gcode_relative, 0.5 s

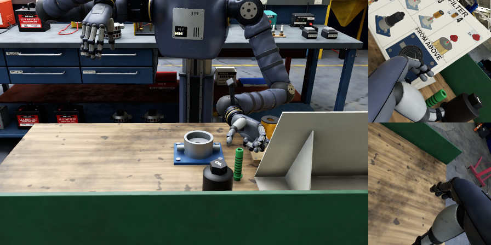R 473 -190 289, 0 0 -100, 100 0 0, 96, tips 15 -12 123, 21 106 124, 4 106 125, -13 107 122, -28 104 102. L 615 256 94, 97 -19 -15, -19 -98 0, 60, tips 15 -9 124, 24 -84 126, 6 -84 126, -10 -41 65, -21 -38 58. Camera 1455 265 551, -88 -18 -43, -21 98 1

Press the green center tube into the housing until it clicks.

T2 G91 G1 X0.5 Y0.3 Z22.4 A10.1 B5.5 C-10.1 S60.2
T2 M100 (ring) 0.0 1.0 0.6
T2 M100 (little) -0.6 -1.0 2.2
